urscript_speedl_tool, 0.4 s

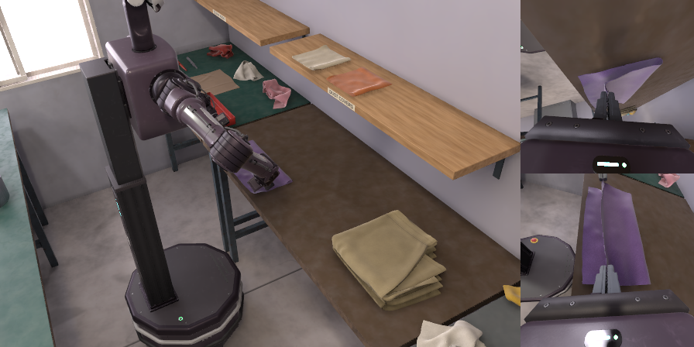R -71 1128 1479, -11 68 72, 83 -34 45, 2. L -209 1125 1746, 52 68 -52, 85 -34 40, 2. Base. Camera 1176, -4 59 80, 100 7 0

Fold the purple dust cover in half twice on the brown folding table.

speedl(in_tool([-0.013, -0.031, 0.015, 0.00, 0.00, 0.00]), a=5) # right
rq_move(255) # right
speedl(in_tool([0.014, -0.032, 0.015, 0.00, 0.00, 0.00]), a=5) # left
rq_move(243) # left
set_base([0.000, 0.000, 0.000])
